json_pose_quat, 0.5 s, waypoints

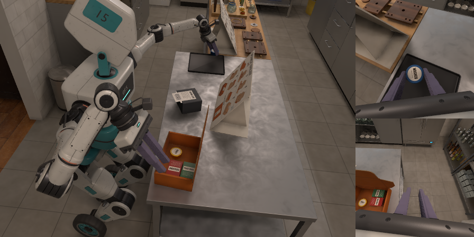R 442 -400 355, 59 0 -81, -1 -100 0, 26. L 421 828 82, 36 33 -87, 67 -74 0, 54. Base. Camera 595 -920 1023, -16 73 -67, 96 26 5
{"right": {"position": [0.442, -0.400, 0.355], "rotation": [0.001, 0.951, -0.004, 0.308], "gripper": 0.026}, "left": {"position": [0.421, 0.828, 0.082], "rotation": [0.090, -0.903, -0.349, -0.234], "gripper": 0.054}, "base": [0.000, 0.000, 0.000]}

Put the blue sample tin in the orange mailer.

{"right": {"position": [0.441, -0.400, 0.355]}, "left": {"position": [0.437, 0.701, 0.112], "rotation": [0.087, -0.908, -0.336, -0.234], "gripper": 0.049}}
